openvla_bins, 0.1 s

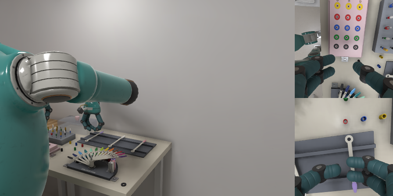R -259 156 1118, 0 98 21, -87 -10 48, 7, tips 0 -13 130, 12 12 131, -12 12 130. L -443 102 966, -2 97 24, 42 -21 88, 29, tips 0 24 146, 12 -22 147, -12 -22 147. Base. Camera 474, 1 -97 -23

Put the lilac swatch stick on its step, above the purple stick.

127 135 132 129 127 128 15 128 128 128 128 128 128 128 128 128 128 128 128 128 128 128 59 128 128 128 128 128 128 128 128 128 128 128 128
